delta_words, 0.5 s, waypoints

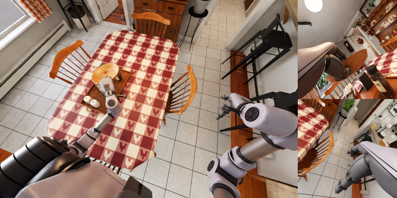R 357 465 153, 0 100 0, 50 0 87, 96, tips 15 -12 123, 26 105 124, 5 106 125, -16 106 122, -40 102 103. L -279 608 406, -28 63 72, 23 77 -59, 0, tips 16 -35 123, 21 -50 124, 5 -46 123, -11 -45 121, -29 -52 109. Base. Head 30 67. Camera 1632, 0 92 39, 100 0 0

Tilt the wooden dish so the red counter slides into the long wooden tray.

R up 1 away 2 tipaway 0t500500500i500500500 L up 3 away 2 tipaway 1 tipleft 1t502465482i498521488m500506496r500503498l500503499 B446467530 E500499
